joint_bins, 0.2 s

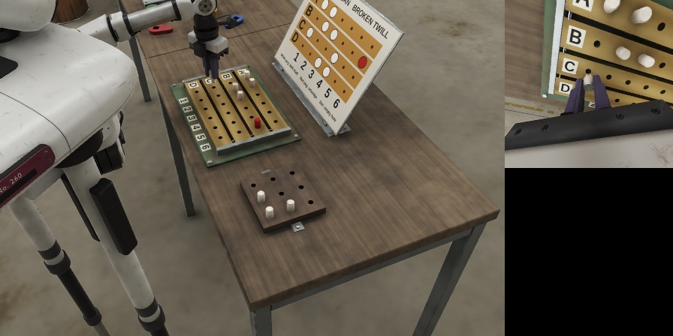R joints -57 95 81 100 84 99 145, 742 63 941, -1 0 -100, -15 -99 0, 16. Torso joints 595. Base. Camera -183 -671 1722, 58 39 -71, 51 -86 -5

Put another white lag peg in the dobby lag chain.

128 127 129 127 129 127 129 0 128 128 128 128
